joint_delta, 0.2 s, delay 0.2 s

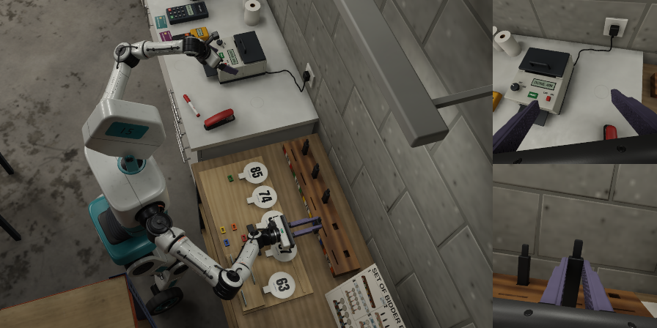R joints 83 71 -120 105 -37 -59 -49, 619 -454 152, 97 -23 0, -23 -97 0, 25. L joints 112 47 -82 88 76 -90 -132, 618 292 361, 61 9 -79, 14 -99 0, 128. Torso joints 344. Base. Camera -86 -936 2058, 27 39 -88, 86 -51 4

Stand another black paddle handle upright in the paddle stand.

R495411523338518576547475 B500500500
